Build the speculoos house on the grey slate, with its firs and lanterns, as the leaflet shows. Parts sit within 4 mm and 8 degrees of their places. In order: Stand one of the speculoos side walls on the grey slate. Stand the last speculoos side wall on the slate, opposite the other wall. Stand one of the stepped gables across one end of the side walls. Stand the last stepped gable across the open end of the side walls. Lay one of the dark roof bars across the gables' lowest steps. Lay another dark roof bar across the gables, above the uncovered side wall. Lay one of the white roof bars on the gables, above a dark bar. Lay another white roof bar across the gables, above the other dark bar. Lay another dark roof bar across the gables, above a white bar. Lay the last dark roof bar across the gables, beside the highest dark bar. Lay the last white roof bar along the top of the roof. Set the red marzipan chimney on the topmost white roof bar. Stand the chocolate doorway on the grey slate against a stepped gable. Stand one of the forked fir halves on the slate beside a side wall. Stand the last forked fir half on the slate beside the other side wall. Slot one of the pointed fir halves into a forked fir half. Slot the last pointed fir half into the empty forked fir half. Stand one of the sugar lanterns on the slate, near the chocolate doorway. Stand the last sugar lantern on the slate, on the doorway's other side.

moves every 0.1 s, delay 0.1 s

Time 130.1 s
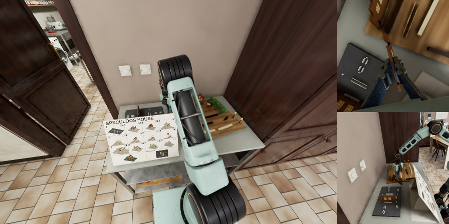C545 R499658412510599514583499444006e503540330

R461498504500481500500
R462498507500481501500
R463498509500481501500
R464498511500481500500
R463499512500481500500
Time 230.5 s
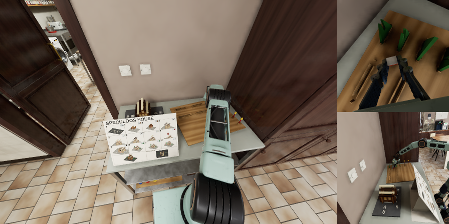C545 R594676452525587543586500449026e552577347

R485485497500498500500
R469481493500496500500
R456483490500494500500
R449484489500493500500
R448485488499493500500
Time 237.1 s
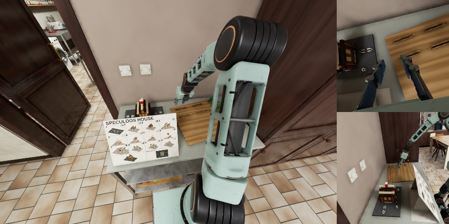C545 R522635410490590543597500523046e536517311

R554510497499499500500
R553511497499499500500
R552512496499499500500
R552513496499499499500
R551514496499499499500
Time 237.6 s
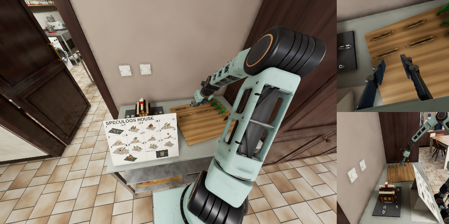C545 R551640408489590541597501525046e555522310

R553515496499499499500
R552515496499499500500e535519497
R551515496499499500500e534520497
R551516496499499499500e530521498
R551517496499499499500
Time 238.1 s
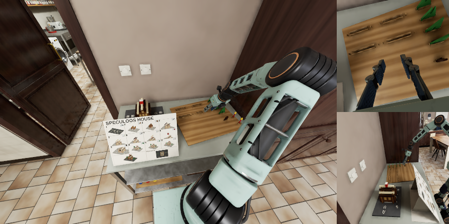C545 R579648406488591539596501527046e573531309

R551517497499499500500
R550516497499499499500
R550517496499499499500
R551517496499499499500
R551518496
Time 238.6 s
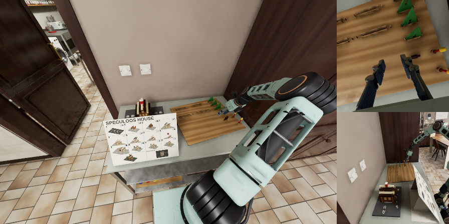C545 R607658404488592537595501530046e588544309

R542517498499500499500
R532515499
R519512501500500499500
R510509502
R503505502
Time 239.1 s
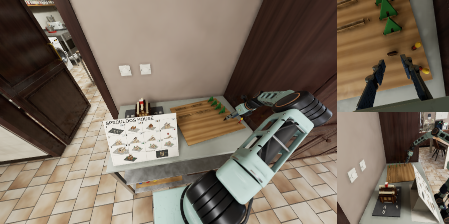C545 R624666403488593535595501531046e596559310

R500502501
hold
hold
R497506503
R495512506
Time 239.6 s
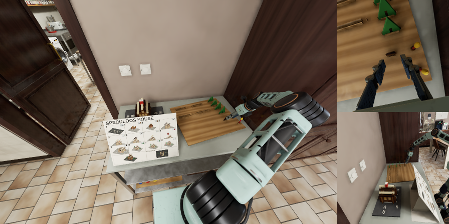C545 R625667404488593536595500530046e596560311

R495517508
R497517507
R499514505
R500509503
R500504502
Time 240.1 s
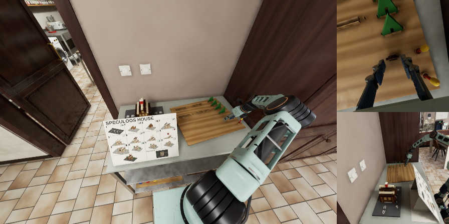C545 R623675407488593535595501530046e596566314

hold
hold
R500500500500500500476
hold
hold
hold
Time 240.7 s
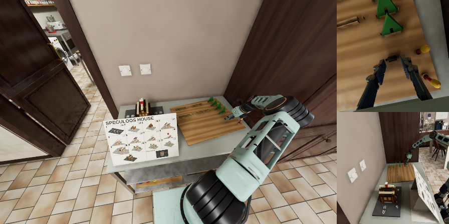C545 R623675408488593535595500530038e596567315

hold
hold
hold
R500500500500500500490
hold
hold
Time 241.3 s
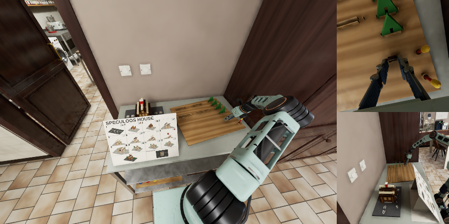C545 R623675408488593535595500530029e596567315

hold
hold
R499491500
R495483500
R479483502499501499500
R461490504497501499500
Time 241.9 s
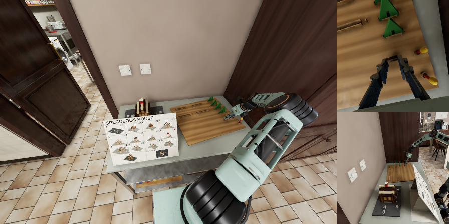C545 R621671408489593536595500530028e595564314

R451494506496501499500
R449495505496501499500
R446496505497501500500
R446496506497501500500
R447496506496501499500
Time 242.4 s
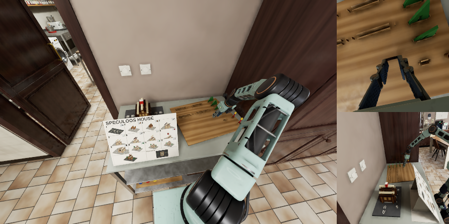C545 R594668410491595531596500528028e582550320

R447496505496501499500
R445496505496501499500
R446496504496501500500
R446496502496501500500
R447496501497501499500
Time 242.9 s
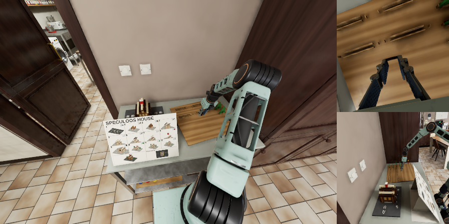C545 R565665413493597524597501526028e563543328

R447496500497501499500
R446496499497501499500
R446496497497501499500
R447496496497501499500
R447496495496501500500
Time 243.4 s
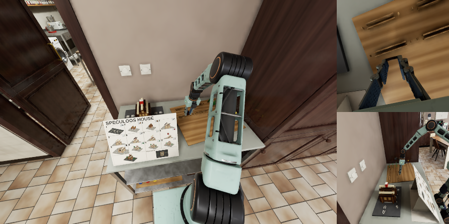C545 R536663412496598519597500524028e544538332

R447497494496501500500
R447496493497501500500
R447496491497501499500e471499500
R448496490497501499500e473500500
R448497490496501500500
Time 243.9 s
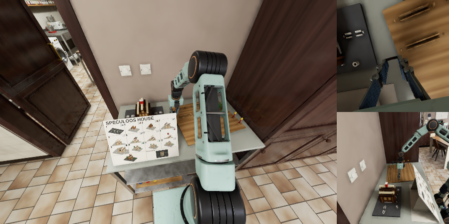C545 R507661408498599512598500521028e526537333

R447496489496501500500
R447496487497501500500
R447496487497501500500
R447497487497501500500
R449498488497501500500
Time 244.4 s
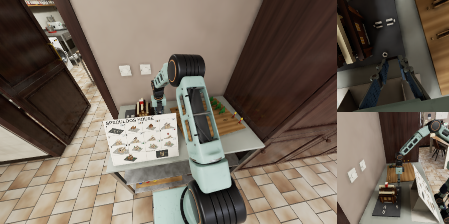C545 R478659402499600506598500519028e511538332

R452499488497501500500
R457501489497501500500
R464505491498501500500
R470512493498501500500
R476518495
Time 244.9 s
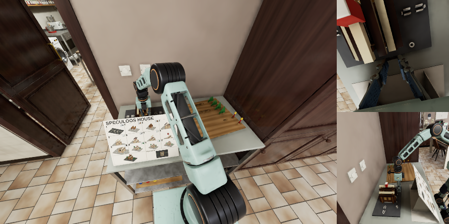C545 R455660396500600501598500517028e497544331

R486516499504500501500
R496509503510500502500
R500504505512500503500
R499504505512500502500
R499505505512500502500
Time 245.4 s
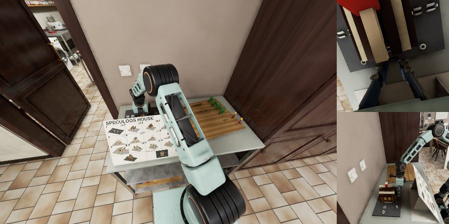C545 R450666396497599514599501517028e492545330

R499504505512500502500
R500504505512500502500
R499503504511500502500
R499502503507500501500
R500501502504500501500
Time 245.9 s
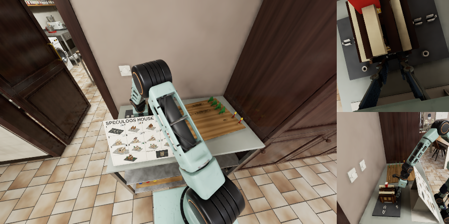C545 R449669399493594534599501517028e487540323

R500501501502500500500
hold
hold
hold
R500505503
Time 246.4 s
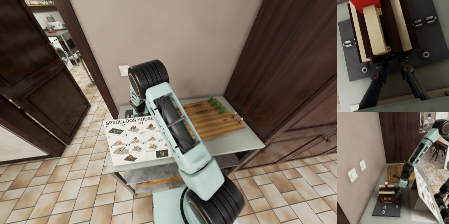C545 R449669399493593536599500517028e484540321

R499509506
R499511505
R500509503
R500508501
R500507500
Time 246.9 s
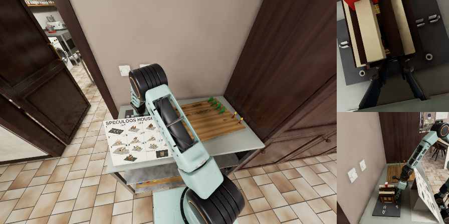C545 R449673401493593536599500517028e484544323

R500504500
R500502500500500499500
hold
hold
R501502500500500500510
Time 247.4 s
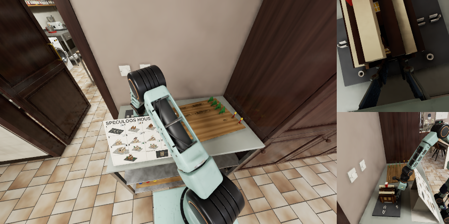C545 R449674401494593536599500517028e482545324

R501502500500500500506
hold
hold
R499499499499500500500
R500495495498500500500
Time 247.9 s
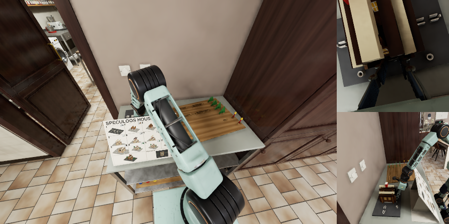C545 R449675401494593536599500517035e483545324

R502490492496500499500
R502489491491500498500
R501492493486500497500
R502494495482500497500
R503493495482500498500
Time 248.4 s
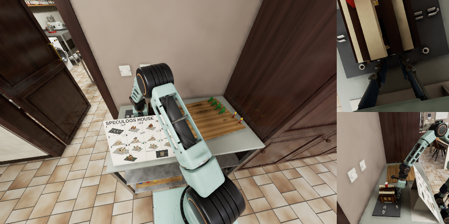C545 R450671397497598521599499517035e488544326

R510490496485500498500
R520489497490499499518
R535492500496499500500
R547496504501499500500
R553499508503498500500
